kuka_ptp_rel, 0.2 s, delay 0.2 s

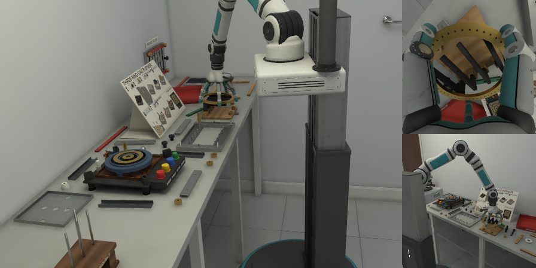R joints 61 52 98 6 28 -55, 342 -475 82, 6 -1 -100, 98 -18 6, 158, tips 0 -94 144, 87 -29 145, 53 72 146, -53 72 146, -87 -29 145. Torso joints 869. Base. Camera 202 1596 735, 11 -92 -37, -99 -8 -8

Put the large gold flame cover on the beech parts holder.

PTP_REL {A1 0.01, A2 0.16, A3 -0.11, A4 0.02, A5 -0.04, A6 -0.03}
SET_thumb({thumb_x 0.0, thumb_y -13.5, thumb_z -5.5})
SET_index({index_x 21.5, index_y -4.4, index_z -7.4})
SET_middle({middle_x 7.8, middle_y 13.3, middle_z -3.4})
SET_ring({ring_x -7.1, ring_y 11.7, ring_z -3.6})
SET_little({little_x -19.0, little_y -3.1, little_z -5.0})
